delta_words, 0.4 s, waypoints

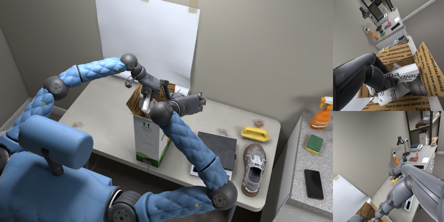R 91 834 812, -12 54 83, 99 12 7, 96, tips 17 -13 122, 29 106 124, 6 107 125, -18 107 121. L -39 1055 1007, -9 99 5, -100 -9 -3, 0, tips 16 -32 124, 23 -47 124, 6 -49 125, -13 -48 121. Camera 1478, 2 75 66, 100 -3 0

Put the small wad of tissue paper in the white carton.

R up 1 tipaway 0 L down 67 tipnear 3 ccw 2 tipleft 6t500496499i500500500m500501500r500500500
